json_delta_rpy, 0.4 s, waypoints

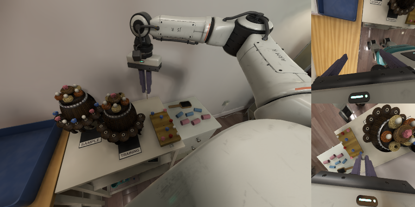R 503 -238 280, 0 1 -100, 78 62 0, 15. L 208 309 512, 0 0 -100, 0 -100 0, 128. Base. Head -34 45. Camera 137 -45 599, 59 -39 -71, -56 -83 0

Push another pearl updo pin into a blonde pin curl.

{"right": {"position": {"x": 49.9, "y": 115.0, "z": 72.6}, "rotation": {"roll": 0.1, "pitch": -0.2, "yaw": 0.0}, "grip": 0.00}, "left": {"rotation": {"roll": -0.1, "pitch": 0.0, "yaw": 0.0}}}
